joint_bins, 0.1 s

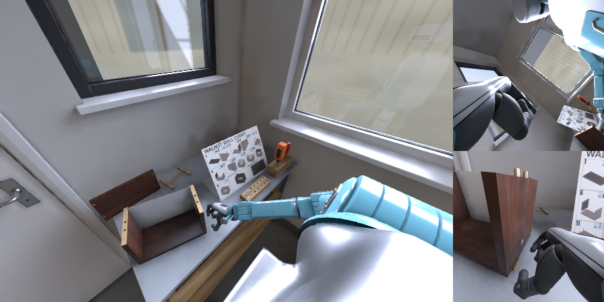R joints 5 48 -42 91 8 -16 89, 418 -263 805, 18 54 -82, 95 -31 0, 28, tips 16 18 106, 16 77 107, 6 44 75. L joints 5 27 14 123 116 -71 -60, 355 161 1192, 27 -81 -51, -3 52 -85, 0, tips 21 -44 80, 17 -48 124, 6 -44 74. Torso joints 420. Base. Head -44 37. Camera 98 -61 1492, 58 -56 -59, -70 -72 0

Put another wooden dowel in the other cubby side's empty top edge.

130 123 127 123 127 129 127 73 128 128 128 128 128 128 128 128 128 128 128 128 128 128 128 128 0 128 128 128 128 128 128 128 128 128 128 128 128 128 128 128
